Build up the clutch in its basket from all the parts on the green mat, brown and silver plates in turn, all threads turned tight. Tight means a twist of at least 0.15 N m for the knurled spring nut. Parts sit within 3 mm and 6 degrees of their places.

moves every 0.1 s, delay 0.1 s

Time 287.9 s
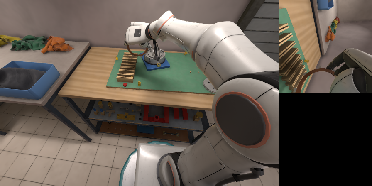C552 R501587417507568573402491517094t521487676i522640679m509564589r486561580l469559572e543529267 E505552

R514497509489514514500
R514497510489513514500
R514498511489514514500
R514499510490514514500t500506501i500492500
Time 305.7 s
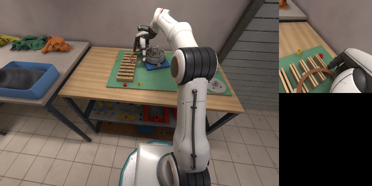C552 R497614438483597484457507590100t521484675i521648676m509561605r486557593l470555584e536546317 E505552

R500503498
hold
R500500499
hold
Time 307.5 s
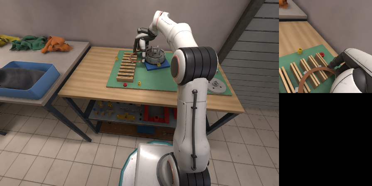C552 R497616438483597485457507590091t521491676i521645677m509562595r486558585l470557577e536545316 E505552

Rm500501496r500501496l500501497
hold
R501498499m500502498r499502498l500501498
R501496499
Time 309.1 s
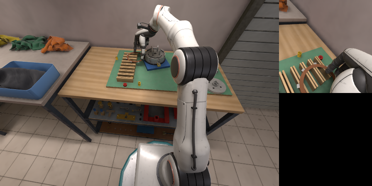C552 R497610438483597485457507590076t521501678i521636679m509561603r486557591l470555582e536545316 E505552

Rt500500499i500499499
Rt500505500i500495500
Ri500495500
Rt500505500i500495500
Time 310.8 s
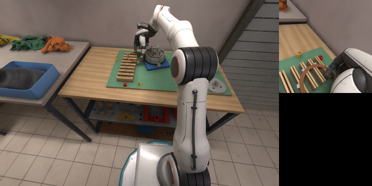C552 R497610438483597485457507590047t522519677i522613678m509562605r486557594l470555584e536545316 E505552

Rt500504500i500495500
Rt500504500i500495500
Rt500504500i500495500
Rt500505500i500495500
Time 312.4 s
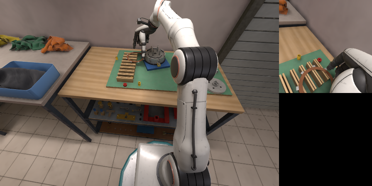C552 R497605438483597485457507590095t521488676i521646677m509562605r486557594l470555584e536545316 E505552

hold
hold
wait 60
R501499500500502500500t500508502i500491502
R501499501501503499500t500514502i500486502
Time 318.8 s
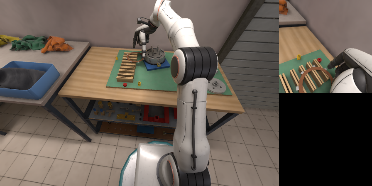C552 R497605438483597485458507591096t521487675i521645677m509562605r486557594l470555584e536545316 E505552

R501500503501506498500t500516501i500484501
R501500505501508498500t500511500i500488500
R501500506502510498500t500510500i500489500
R501500507502512497500t500512500i500488500
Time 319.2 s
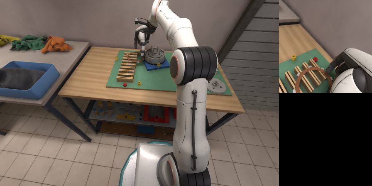C552 R497605440484598487467507594071t521503677i521628678m509562605r486557594l470555584e535545316 E505552

R501500508502512496500t500512500i500488500
R501501508502512496500t500510500i500488495
R501501508502512497500t500508498i500488486
R501501507502512497500t500509492i502488480
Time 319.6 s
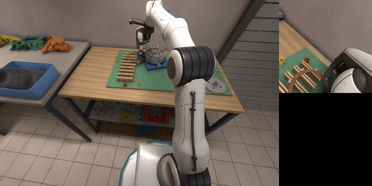C552 R497606445487599493488505599045t521519676i521608671m509562605r486557594l470555584e532544314 E505552

R501501507501512496500t501510484i503490485
R501501508501512496500i502490493
R501501508502512496500t500503491i501491499
R501501508502512496500t501507492i500495500
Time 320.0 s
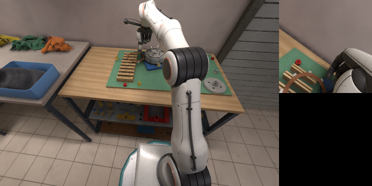C552 R498607448490599496505504600029t522529661i524595657m509562605r486557594l470555584e530545316 E505552

R501501508502512496500t502511494i500497500
R501501508502512496500t502510497i500499500
R501501508501512496500t499496502i500498499
R501501508501512497500t500499499i501496498m500500498r500500498l501500499
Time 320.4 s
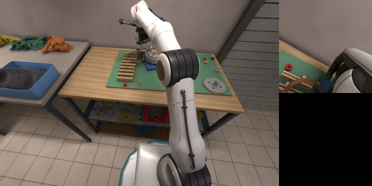C552 R498608453496600500526501597017t524538656i524592657m509562605r486557594l470555584e525550319 E505552

R501502507501511497500t501503499i500500499m499500500r500501500l501500500
R501502507502511497500t501505498i500499500r500501500
R500505506501509497500t501507498i501496499m500500497r500501497l500501497
R501506504501506497500t500501500i500500501m500500501r500499500l500500501
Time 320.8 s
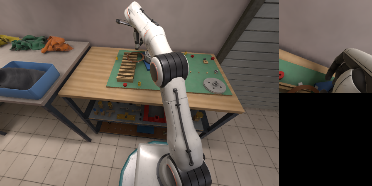C552 R499610456500600502541498591013t524541654i525589656m509562604r486558592l470556583e521555324 E505552

R501508502t500501501i499502501r500499501
R501510499500501500500
R501510499
R501507499
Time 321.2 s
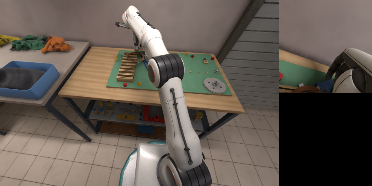C552 R499614457501600502544497590013t524542655i524591657m509562605r486557593l470555585e521556325 E505552

R500505499
R500503499
R501501499
hold
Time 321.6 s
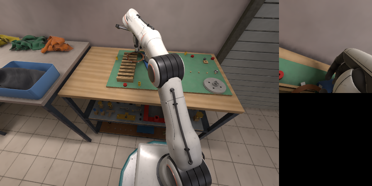C552 R499616457501600503544497590013t524542655i524591657m509562605r486557593l470555585e521556325 E505552

hold
hold
R501500499
R501502499
R501504499
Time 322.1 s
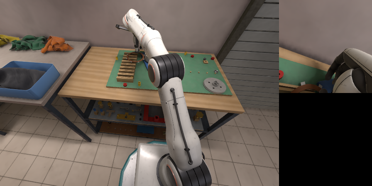C552 R499617457501600503544497590013t524542655i524591657m509562605r486557593l470555585e521556325 E505552

R501505499
R501506498
R501506498
R501505499
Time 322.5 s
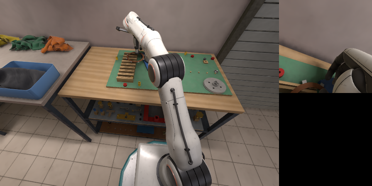C552 R499620457501600503544497590013t524542655i524591657m509562605r486557593l470555585e521556324 E505552

R501505499
R501504499
R500502499
R500501499
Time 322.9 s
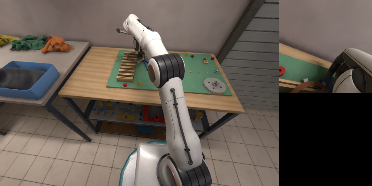C552 R499622457501600503544497590013t524542655i524591657m509562605r486557593l470555585e521556324 E505552

hold
hold
Rt500503500i500497500
Rt500505500i501495500
Rt500505500i501495500
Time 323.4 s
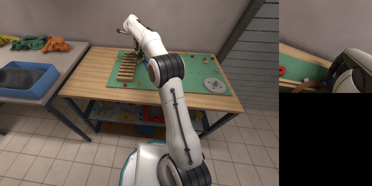C552 R499622457501600503544497590009t524545655i525589657m509562605r486557593l470555585e521556324 E505552

R501499499i501495500
Rt500502500i500495500
Rt500502500i500495500
Rt500503500i500494500
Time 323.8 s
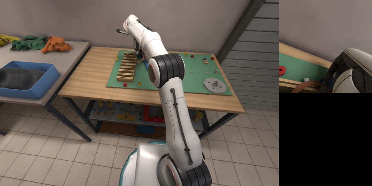C552 R499622457501600503544497590004t524548655i526584657m509562605r486557593l470555585e521556324 E505552

Rt500500499i500498499
Rt500503497i501496497m500500499r500500499l500500499
Rm500500496r500501497l500501497
Rt500505498r500501496l501500496
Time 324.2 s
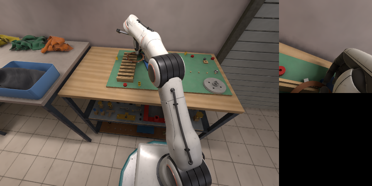C552 R499622457501600503544497590003t524548654i526582656m509562604r486557592l470556584e521556324 E505552

Ri500496499m500500496r500501496l501501497
Rm500500497l500501497
hold
hold
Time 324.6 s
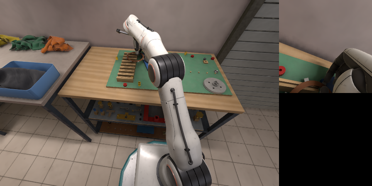C552 R499622457501600503544497590003t524548655i525582657m509562599r486558588l470557580e521556324 E505552

hold
R501498499
R501496499
R501494499
R501493499
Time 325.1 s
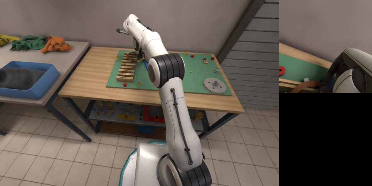C552 R499622457501600503544497590003t524548655i525582657m509562599r486558588l469557579e521556324 E505552

R501492499
R501492499
R500493499
R500495499
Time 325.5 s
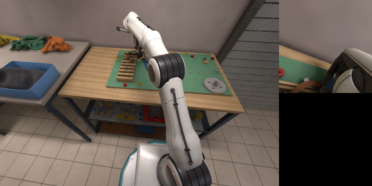C552 R499619457501600503544497590003t524548655i525582657m509562599r486558588l469557579e521556324 E505552

R501496499
hold
hold
hold
R500497499
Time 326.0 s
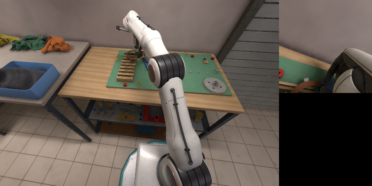C552 R499618457501600503544497590003t524548655i525582657m509562599r486558588l469557579e521556324 E505552

R500494499
R501490499
R501486499500499500500
R501481499500498499500
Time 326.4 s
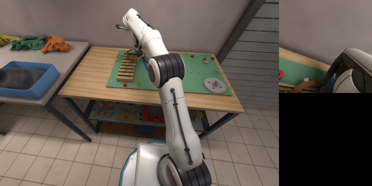C552 R499615457501600503544497590003t524548655i525582657m509562599r486558588l469557579e521556324 E505552

R501477499500496500500
R502475499500494500500
R505475499501493500500
R509478500501491500500
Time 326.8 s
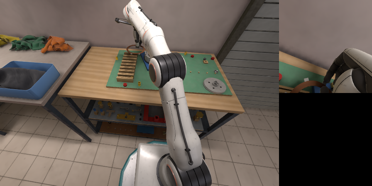C552 R499605457502600503537497593002t524548655i525582657m509562599r486558588l469557579e521555324 E505552

R513480500501488500500
R517483500501487501500
R521486500501486501500
R523491501501485501500
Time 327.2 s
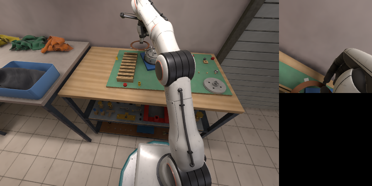C552 R507597458501600505517495598002t524548655i525582657m509562599r486558588l469557579e528551321 E505552

R524494501501485501500
R525497501501485500500
R525500501502485500500
R525503501502486501500
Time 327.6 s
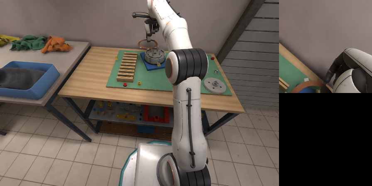C552 R517596459501600506493494600002t524548655i525582657m509562599r486558588l469557579e535548320 E505552

R523504500501488501500t500504499i501495497m500500499r500500499
R518506500501490501500
R513510500501493501500
R508513499500496500500
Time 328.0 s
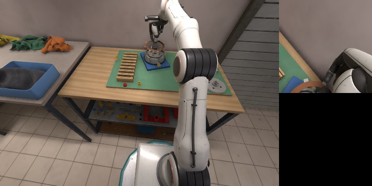C552 R524600459499600508478492597003t524548655i526582657m509562598r486558587l469557579e540548320 E505552

R504514499500498500500
R501514499
R500512499
R500508499
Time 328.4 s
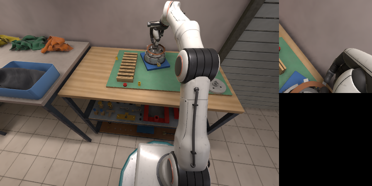C552 R525605459499600508476492597003t524548655i526582657m509562598r486558587l469557579e541548320 E505552

R501504499
R501501499
hold
R500499499
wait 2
R500500499
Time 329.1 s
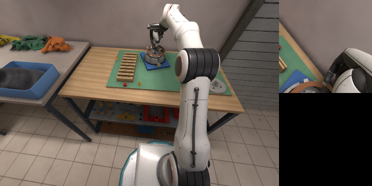C552 R525608459499600508476492597003t524548655i526582657m509562598r486558587l469557579e541548320 E505552

R500502500
R499503500
R499504500
R500504500
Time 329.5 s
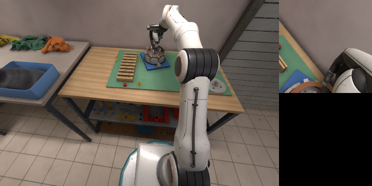C552 R525609460499600508476492597003t524548655i526582657m509562598r486558587l469557579e540548320 E505552

R500503500
R500502499
hold
R501500499
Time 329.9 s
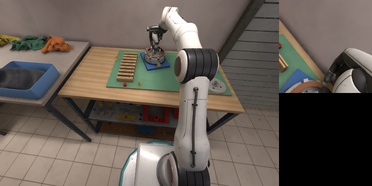C552 R525611460499600508476492597003t524548655i526582657m509562598r486558587l469557579e540549320 E505552

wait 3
R501500499
R502501499
R502502499
R501502499
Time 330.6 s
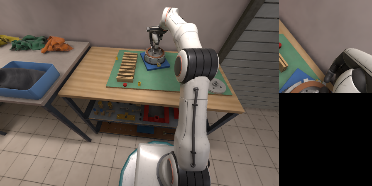C552 R525612460499600508476492597003t524548655i526582657m509562598r486558587l469557579e541549320 E505552

R500503499
R500503499
R500503499
R500502499
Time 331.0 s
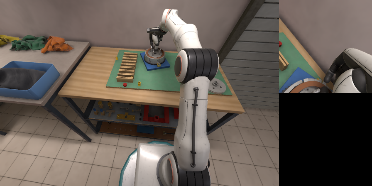C552 R525613460499600508476492597003t525548655i526582657m509562598r486558587l469557579e540549320 E505552

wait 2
R501499499
hold
Rt501505498i501496499
R501499498
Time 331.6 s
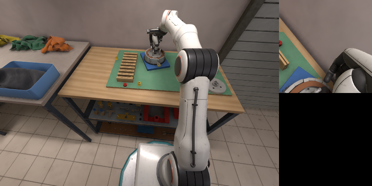C552 R525614460499600508476492597003t525548655i526582657m509562598r486558587l469557579e540549320 E505552

hold
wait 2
Rt500502499i500498499
Rt499500500i500499500
Rt500499500i500501500
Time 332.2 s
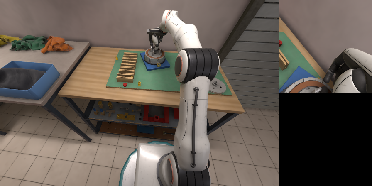C552 R525614460499600508476492597003t525548655i526582657m509562598r486558587l469557579e541548320 E505552

Rt500498500i500502500
Rt501497500i500503500
Rt500497500i499504500
Rt500492500i499510500m500500503r500500502l500499502
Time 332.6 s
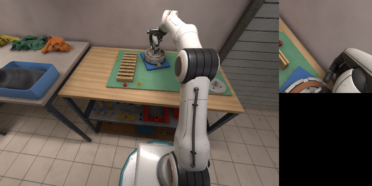C552 R525614460499600508476492597006t525545655i526584657m509562598r486558587l469557579e541548320 E505552

Rt500495499i499508499r500500503l501499503
Rt499498499m500500503l501499504
Rm500500504r500500503
Rm500500504r500500503l500500502
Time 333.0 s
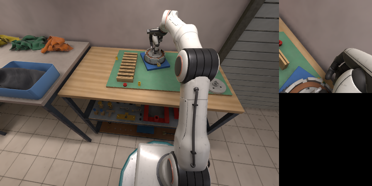C552 R525614460499600508476492597016t524540654i525593656m509561602r486558591l470556583e541548320 E505552

hold
Rr500499502l500500501
hold
hold
R501497499
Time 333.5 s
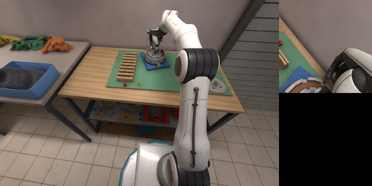C552 R525614460499600508476492597015t524541654i525593656m509561605r486557594l470556585e541548320 E505552

R501493499e500494500
R500486499e500487500
R500480499e500481500
R500476499e500479500
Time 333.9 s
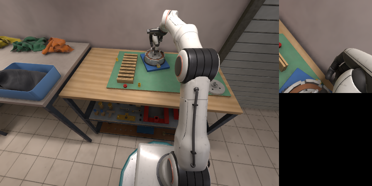C552 R521617456499600508474492596015t524541654i525593656m509561605r486557594l470556585e539553316 E505552

R501472499e500478500
R501473499e500478500
R501475499e500478500
R500477499e500479500
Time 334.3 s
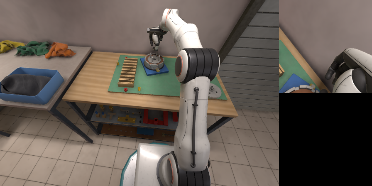C552 R525614455499600508475492597015t524541654i525593656m509561605r486557594l470556585e542550316 E505552

R500478499e500479500
R500477499e500479500
R501477499e500479500
R501478499e500479500
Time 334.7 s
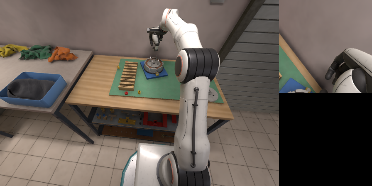C552 R525614455499600508475492597015t524541654i525593656m509561605r486557594l470556585e541550315 E505552

R501479499e500479500
R501478499e500479500
R500478499e500479500
R500482499e500479501
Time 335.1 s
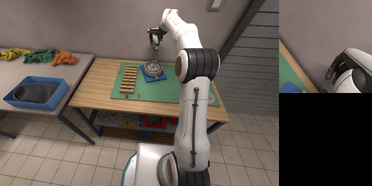C552 R528613457499600508474492596015t524541654i525593656m509561605r486557594l470556585e546548318 E505552

R500488499e500485501
hold
hold
hold
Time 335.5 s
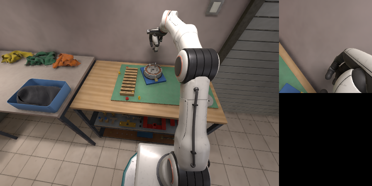C552 R525621455499600507475492597015t524541654i525593656m509561605r486557594l470556585e541555315 E505552

hold
R505499495500502500500t500497500i499503500
R511500490500504500500t500493500i499506500
R518501483500507500500
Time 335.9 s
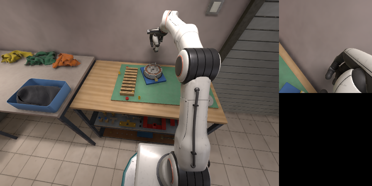C552 R526621453499600507477493597018t524539654i524595656m509561605r486557594l470556585e541554314 E505552

R525503477500510500500
R531504471500512500500
R535505467499514500500
R537505466499514500500
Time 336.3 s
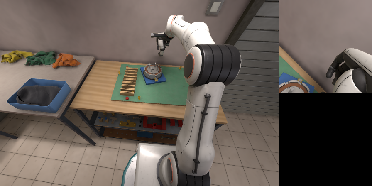C552 R540623441499600508496492600025t524534654i524599657m509561605r486557594l470556585e544544301 E505552

R537505466499514500500
R537505466498515500500
R536506467498515499500
R537506467498514499500
